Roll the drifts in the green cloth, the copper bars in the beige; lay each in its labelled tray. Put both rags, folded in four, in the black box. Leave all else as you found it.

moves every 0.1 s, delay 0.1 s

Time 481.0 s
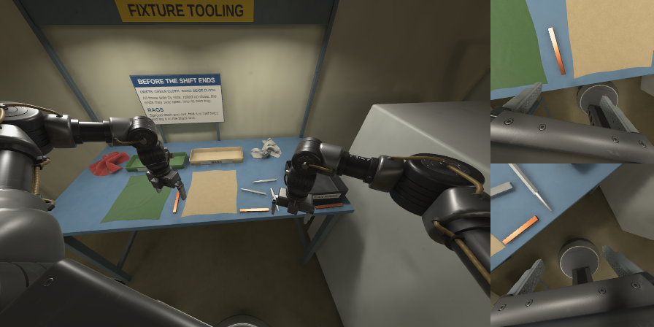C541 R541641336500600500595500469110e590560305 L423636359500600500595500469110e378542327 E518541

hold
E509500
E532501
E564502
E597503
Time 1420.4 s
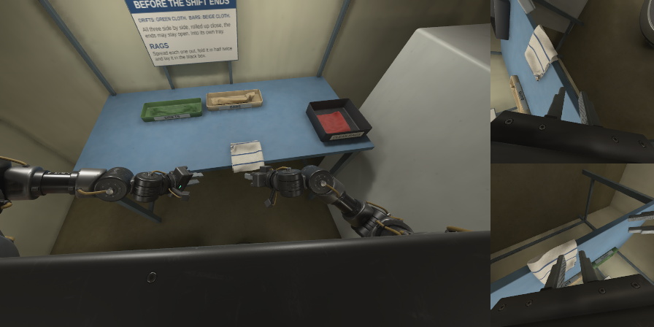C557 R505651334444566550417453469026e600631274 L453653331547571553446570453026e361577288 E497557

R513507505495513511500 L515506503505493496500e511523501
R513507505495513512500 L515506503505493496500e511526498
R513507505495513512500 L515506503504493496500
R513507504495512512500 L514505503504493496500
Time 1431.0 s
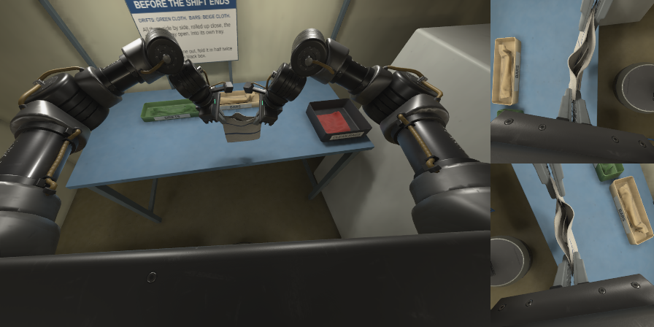C557 R509608371469591528505472596007e586556334 L479609372533591524495527404004e406553326 E497557

hold
R500500500499500500500
hold
hold
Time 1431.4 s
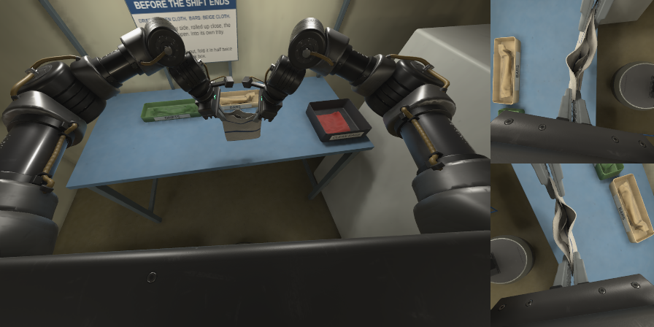C557 R509608371469591527505474596007e586554335 L479608372532592523495526404004e406552326 E497557

L499500500
hold
hold
L499500500
hold
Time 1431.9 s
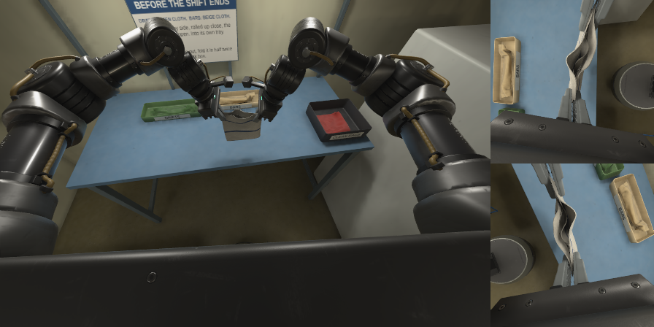C557 R509608371469591527505474596007e586554335 L479608373532592523495526404004e406552326 E497557

hold
hold
hold
B503500500
B512500500
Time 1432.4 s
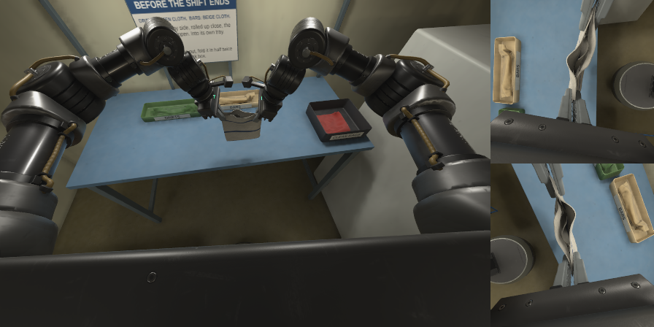C557 R509607371469591527505473596007e586554335 L479608373532592524495526404004e406552327 E497557

B525500500
L500503504 B538500500
B548500500
B554500500
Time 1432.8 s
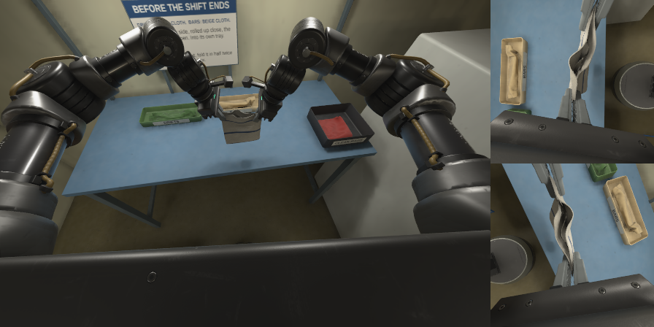C557 R509607371469591527505473596007e586554335 L479608373532592524495527404004e406552327 E497557

L500501501499500500500 B557500501
B555500501
L500499498 B551500500
B543500500
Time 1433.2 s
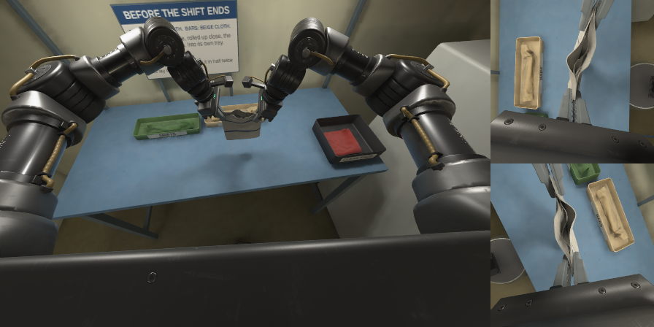C557 R509608371469591527505474596007e586554334 L479608373532592523495526403004e406552326 E497557

B533500500
B521500500
B509500499
B503500494
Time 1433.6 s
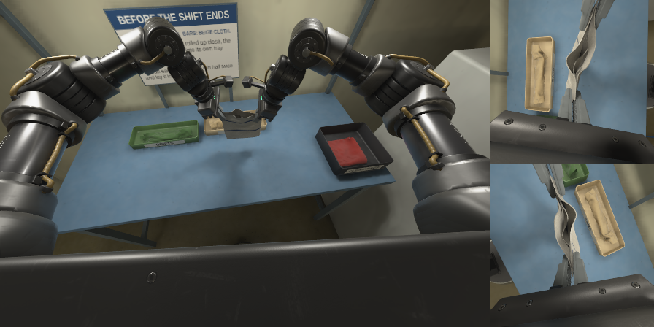C557 R509608370469592526505474596007e586554333 L479608372532592522495525403004e406552325 E497557

B504500486
B508500476
R502503503 L502502503 B512500466
R503503504 B516499457
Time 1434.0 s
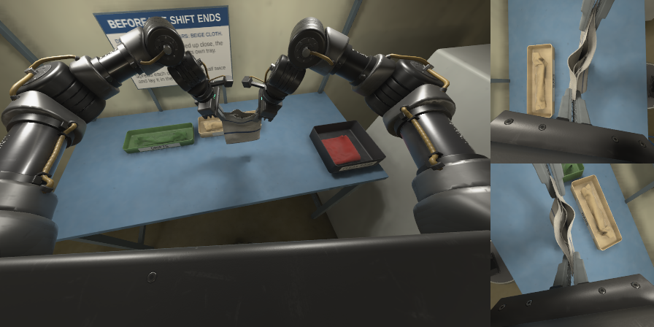C557 R509607371470591527505473596007e586554335 L479607373532592523495526404004e407552327 E497557

L502502502 B519499449
B521499443
L502499498 B522499438
R501500499 B525498430
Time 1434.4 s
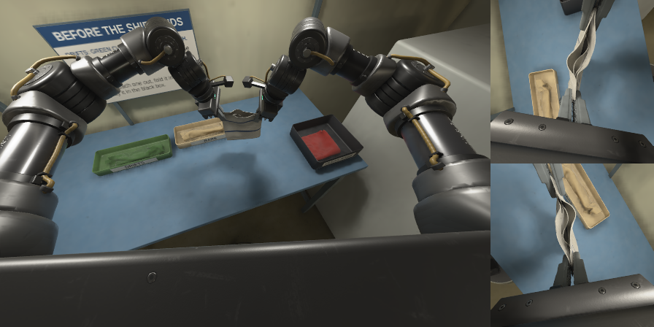C557 R509607371469591527505473596007e586554335 L479608373532592523495526403004e407552327 E497557

L501501501 B526498427
B528498423
L502501501 B529498422
B530498419
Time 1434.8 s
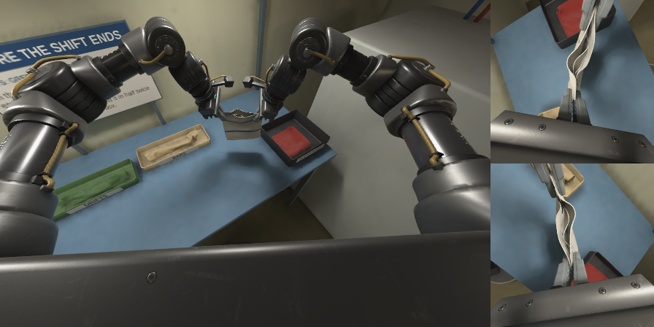C557 R510608371469591527505474596006e586554334 L479608373532592523495526403004e407552326 E497557

B529498420
R501500499500500500495 B528498420
R501500499 B527498423
B526498428
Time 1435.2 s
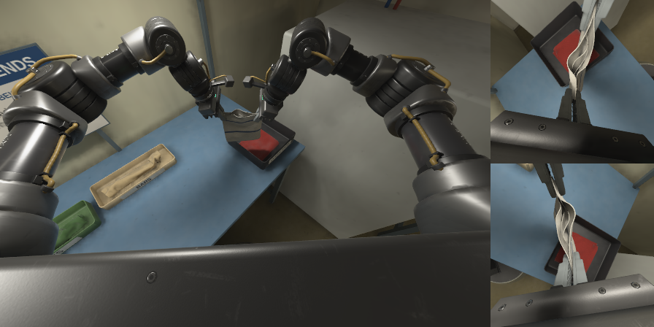C557 R510608371469591527505474596005e586554334 L479608373532592523495526403004e407552326 E497557

B525498431
B523498437
R499500499 B520498445
B518499451
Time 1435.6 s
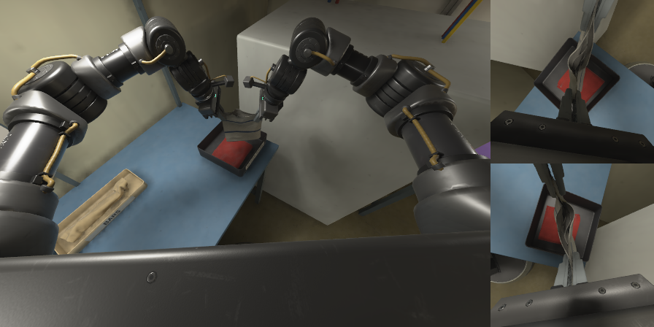C557 R510608371469591527505474596005e586554334 L479608373532592523495526403004e407552326 E497557

L499500498 B515499461
B512499468
R498499499 B508499476
L498500499 B505499486
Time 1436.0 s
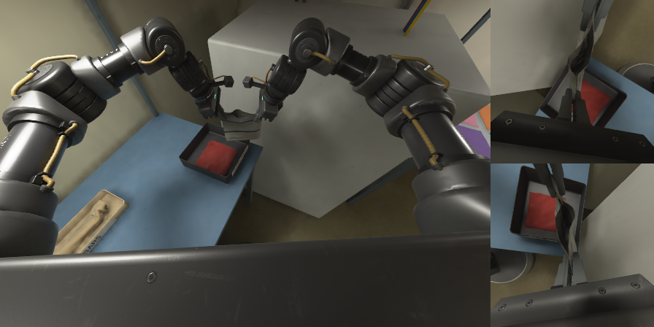C557 R509608371469591526505474596005e586554334 L479608372532592523495526403004e406552326 E497557

R498499499
hold
hold
hold
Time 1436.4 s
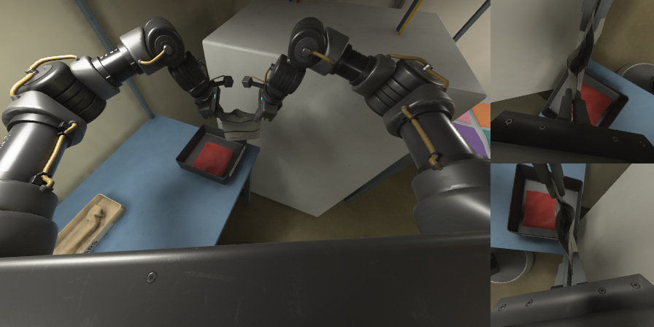C557 R509607371469591527505474596005e586554335 L479608373532592523495526403004e407552326 E497557

R501501500
hold
L500500500
hold
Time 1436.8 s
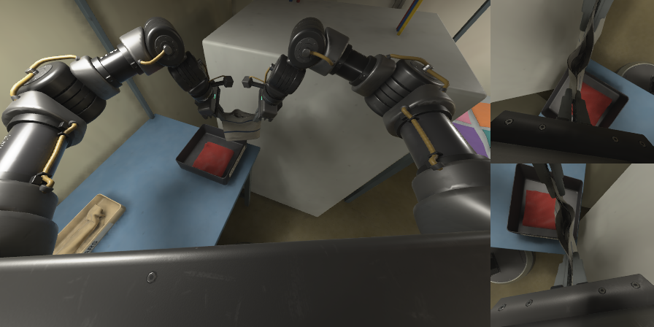C557 R509608371469591527505474596005e585554334 L479608373532592523495526403004e406552326 E497557

hold
hold
B500500500
hold
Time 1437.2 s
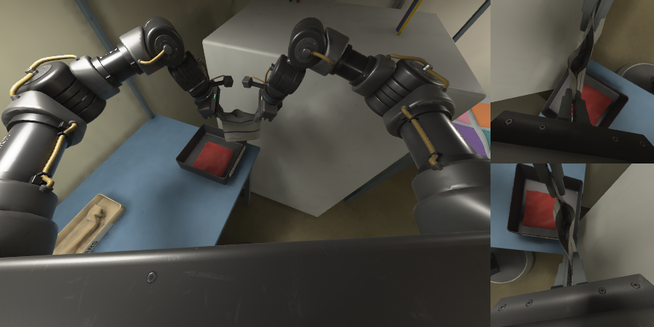C557 R509608371469591527505474596005e586554335 L479608373532592523495526403004e406552326 E497557

hold
hold
hold
hold
hold
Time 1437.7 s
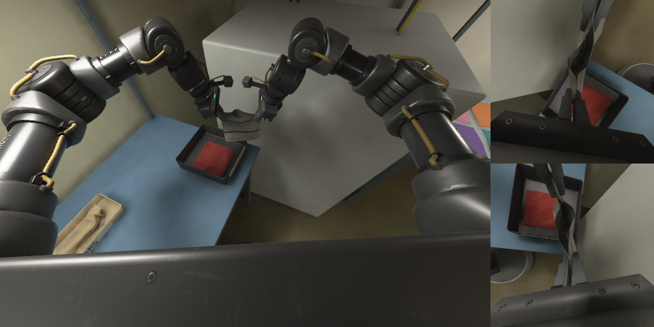C557 R509608371469591527505474596005e586554335 L479608373532592523495526403004e406552326 E497557

hold
hold
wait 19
R486501502500505500500e486490504 L487501506500505500500e491491497
R472501504500509499500e471479506 L475502513501509501500e483483495
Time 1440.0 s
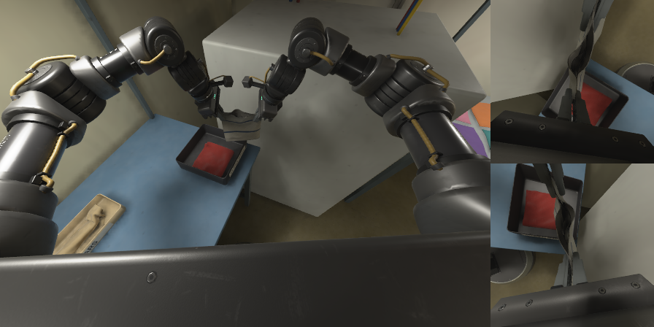C557 R507608371470591527508474596005e583553335 L477608373532592522493525404004e404551326 E497557

R464501504500511498500e462474506 L467501517501510501500e482478494
R464501504501512498500e460474504 L466502515501511501500e485480494
R466501505501512499500e459475502 L468501515501511501500e487486494
R469500505500511500500e457476499 L471501515501510501500e493492497
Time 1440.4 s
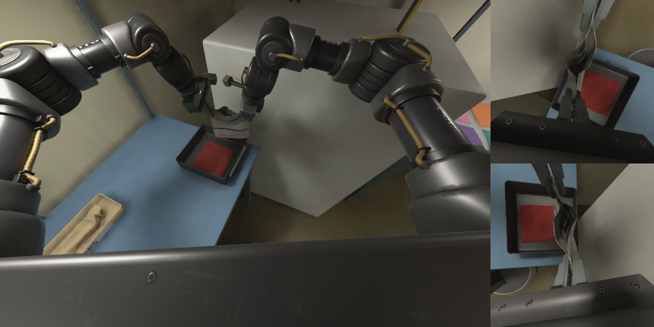C557 R493608373477592532523473594005e567542337 L464609380534592518477527406004e399543323 E497557

R469501504500511500500e454478497 L471501516501511501500
R470502504501511499500e455481494 L472503515501510501500
R480510504501507499500e470495496 L481511510501506501500
R493519503e491507499 L493520505
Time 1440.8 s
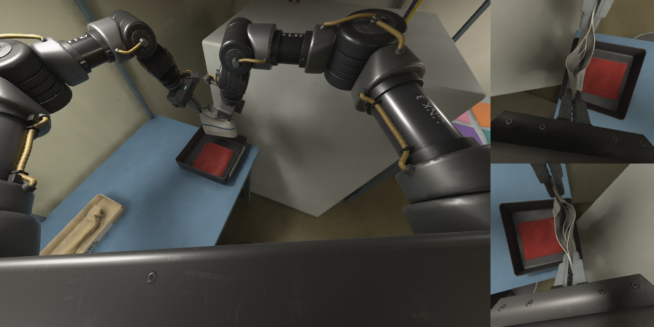C557 R481610375483592535535472589005e550535335 L453611386536592514465527410004e398542323 E497557

R502523503e499515502 L502523503
R505524503e501516502 L505524503
R503524503 L504523503
R500523502 L501524502
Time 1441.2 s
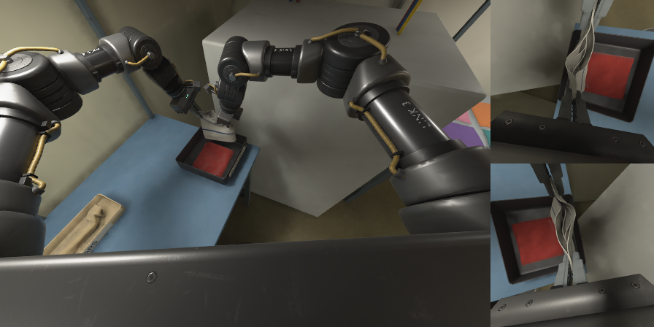C557 R481620376483592535536472589005e549541336 L453620387535593514465527410004e399547324 E497557

R497521499501500499500 L498521499502500499500
R497518496503500499500 L497518495503500499500
R498516493504500499500 L497516493503500499500
R498515492504500499500 L498516492503500498500
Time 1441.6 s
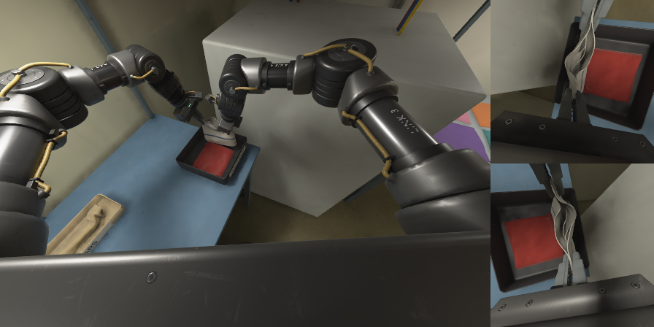C557 R481628375484591538535469588005e548547336 L453629386536592517465530411004e397553322 E497557

R497514491503501499500 L498514491503500498500
R496513490502501499500 L496513490503500499500
R495512489502500499500 L496511489
R496512489502500499500 L495511488502501499500
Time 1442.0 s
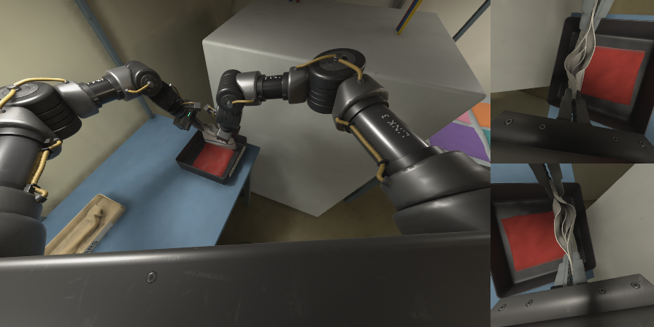C557 R479634371486590542535465587005e546551335 L451634382538590521466534412004e390558319 E497557

R496511488502500499500 L496511488502501499500
R496511489502500499500 L496512488502500499500
R496511489502500499500 L496511490502500499500
R496511490502500500500 L496510490502500499500
